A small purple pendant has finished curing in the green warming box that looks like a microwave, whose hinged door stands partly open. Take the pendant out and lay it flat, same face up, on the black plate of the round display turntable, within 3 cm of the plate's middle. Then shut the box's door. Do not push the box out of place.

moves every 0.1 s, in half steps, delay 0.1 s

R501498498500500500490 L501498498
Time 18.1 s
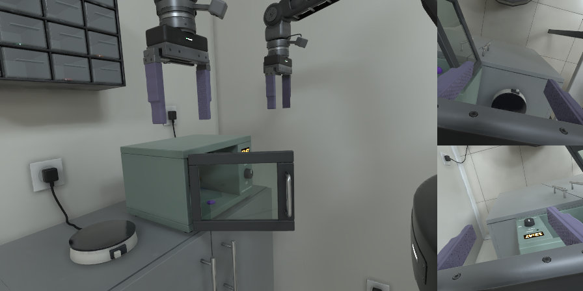C509 R551502449500600500442500418110e611428390 L487505365500600500442500418110e539428298

R490512490504498505500 L495498484
R473536479507496510480 L487498460
R457556467512494517500 L480498444
R446570459514492521484 L479500439
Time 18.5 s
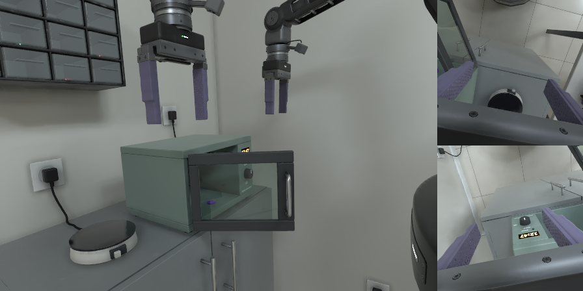C509 R547508447495600503444500417091e613427389 L485505359500600500442500418110e539427296

R441576455516492525500 L480500440
R440578457515492526489 L479498441
R440576457515490526500 L478498440
R438576456515490526489 L478500440
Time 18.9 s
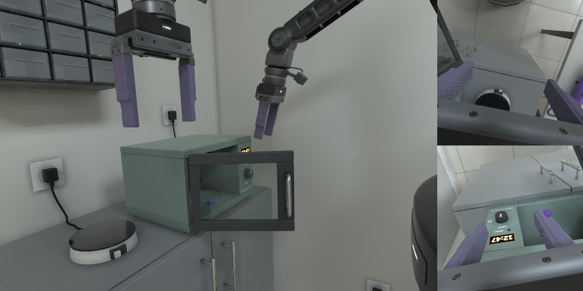C509 R534525438477596514449500414070e616426387 L480505347500600500442500418110e538425287

R437576457515490526500 L479500441
R436578462514492528492 L480498440
R436578469514492528500 L479498439
R433578476514490528500 L478498440
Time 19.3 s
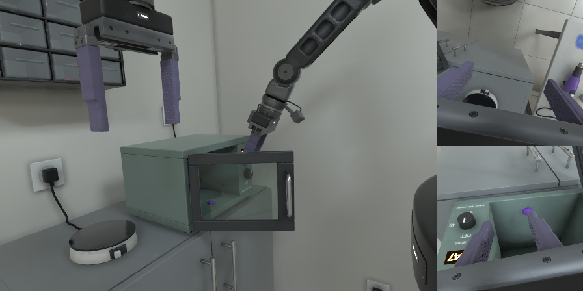C509 R520542429458588521455500411054e608427386 L475505334500600500442500418110e538425280

R428576493513488530500 L480498444
R424572510511490528500 L483500447
R429562521511490526500 L489500462
R437548523509490522500
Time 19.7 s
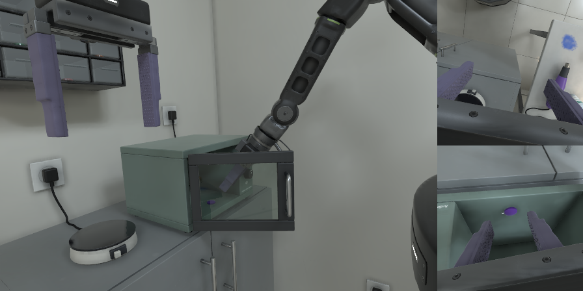C509 R504559429440576525462500407054e589435388 L470506322500600500442500418110e538424273

R458528519506494515500
R483510509502498507500
hold
hold
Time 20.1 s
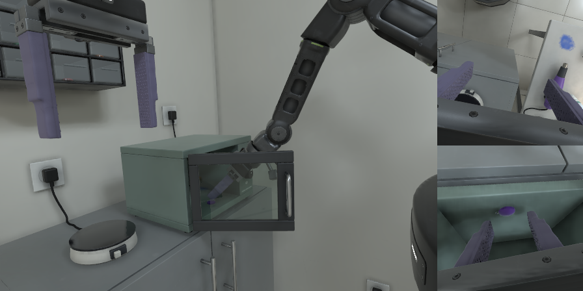C509 R496564432433570525466500406054e580444392 L470506321500600500442500418110e539424272

hold
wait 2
L504496498
hold
R503496500
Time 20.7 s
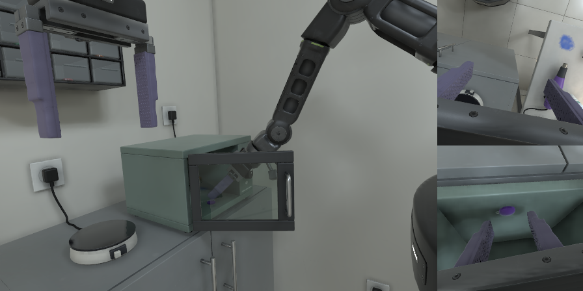C509 R496564432432570525466500406054e580444393 L470505321500600500442500418110e539424272

hold
hold
R488514506
R478526513
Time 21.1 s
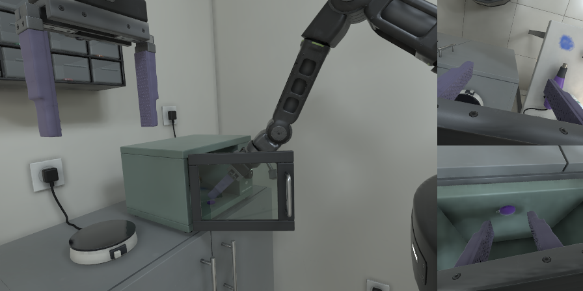C509 R496564432432570525466500406054e580444393 L470505321500600500442500418110e539424272

R479524511
R485514506
hold
R500500500
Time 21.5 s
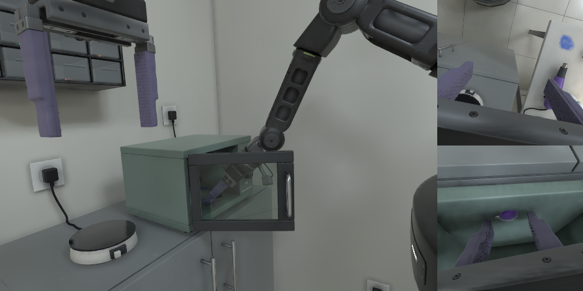C509 R491569434433570524466500406054e576449394 L470505321500600500442500418110e539424272

R500498500500500500460
R500498500500500500460
R503498500500500500460
hold
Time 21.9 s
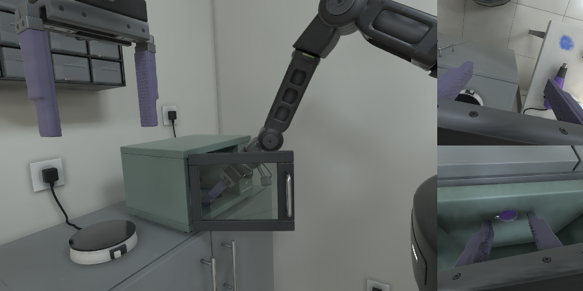C509 R491569434433570524466500406054e575449395 L470505321500600500442500418110e539424272

R503498500502500501460
R501498498502500501463
R501500498500500500500
hold
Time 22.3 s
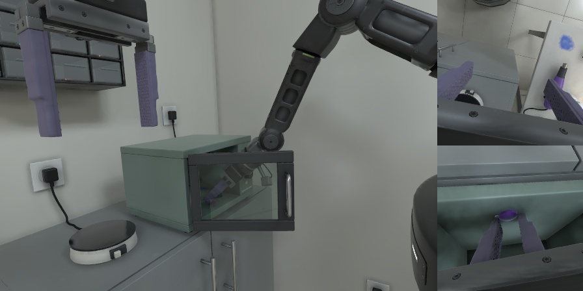C509 R491569434432569525466500406026e575449394 L470505321500600500442500418110e539424272

hold
hold
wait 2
R518480489
R537460481
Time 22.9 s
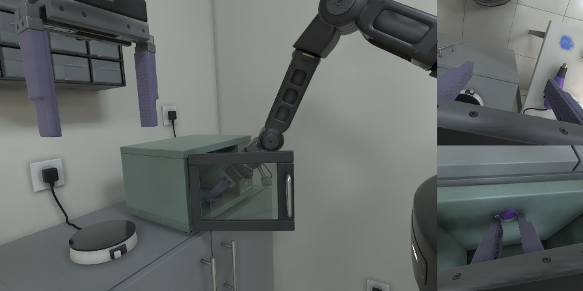C509 R492569434432569525466500406026e575449394 L470505321500600500442500418110e539424272

R551436473
R556422470
R553412467
R545406464
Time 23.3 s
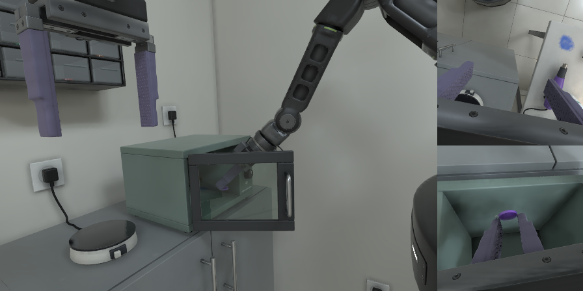C509 R502554428432569525466500406026e586437390 L470505321500600500442500418110e539424272

R530404460
R517404458
R502414454
R492426451
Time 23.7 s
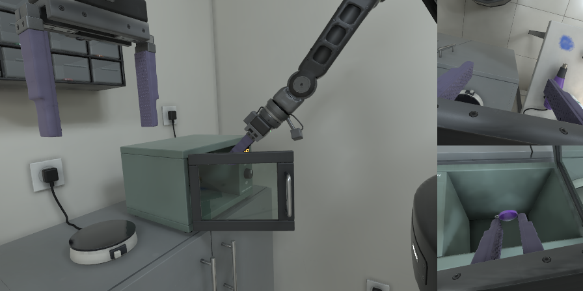C509 R508534419432569525466500406026e606426382 L470505321500600500442500418110e539424273

R477434447
R461438435
R447446427
R435460423
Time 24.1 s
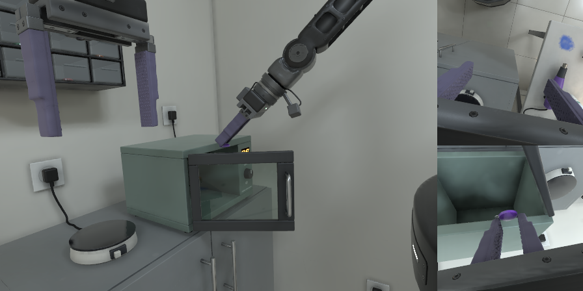C509 R502520407432570525466500406026e611421369 L470505321500600500442500418110e539424273

R428478426
R426496426
R421510432
R419526441
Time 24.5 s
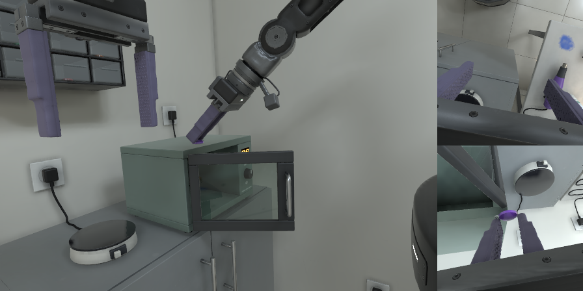C509 R485517390433570525466501406026e601423352 L470505321500600500442500418110e539424273

R418540456
R418552473 L502498501
R418560488
R419564501
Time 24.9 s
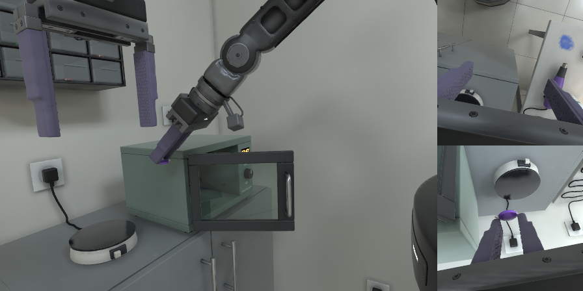C509 R466527382433570525465501406026e583432344 L470505321500600500442500418110e539424273

R422566511
R424568518499498502500
R426570522
R426570524500498503500
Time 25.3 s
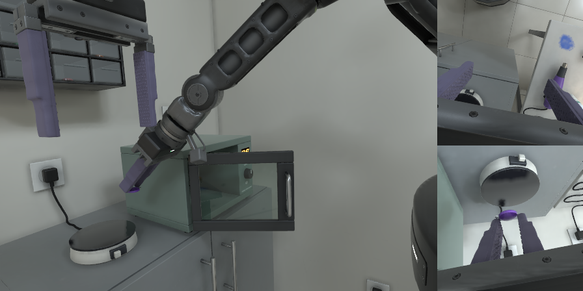C509 R449542384433570525466500406026e565447347 L470505321500600500442500418110e539424273

R426568524500498503500
R428568526500498503500
R436562524500498503500
R455552519
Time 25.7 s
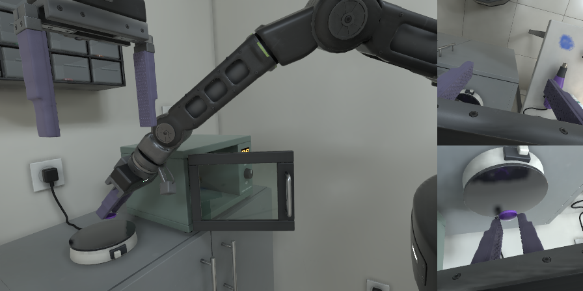C509 R432559388433570524467500406026e552468353 L470505321500600500442500418110e539424272

R475534513500498503500
R491512508
hold
R503496502500500500500
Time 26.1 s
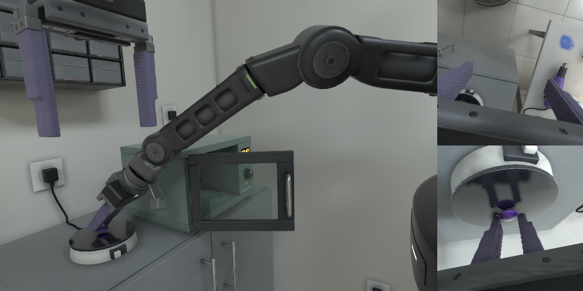C509 R427565390432569523468500405026e548481357 L470505321500600500442500418110e539424272

hold
hold
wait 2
R504496501
hold
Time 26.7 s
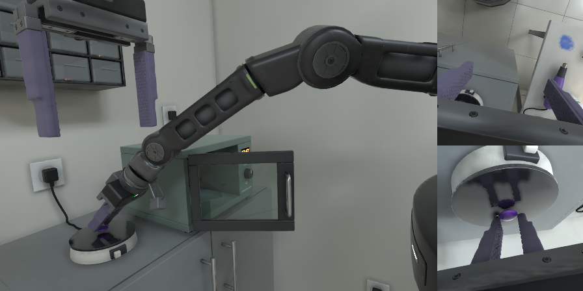C509 R427565390432569523468500405026e548481357 L470505321500600500442500418110e539424272

hold
hold
R502504501
R502510501
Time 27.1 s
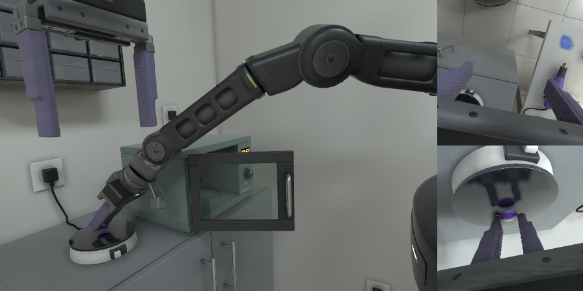C509 R427565390432569523468500405026e548480357 L470505321500600500442500418110e539424272

R504510501
R504504501500500500522
hold
hold
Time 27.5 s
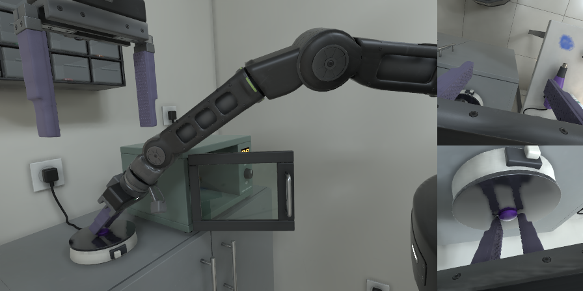C509 R427567390432570523468500405026e548482357 L470505321500600500442500418110e539424272

hold
hold
hold
hold
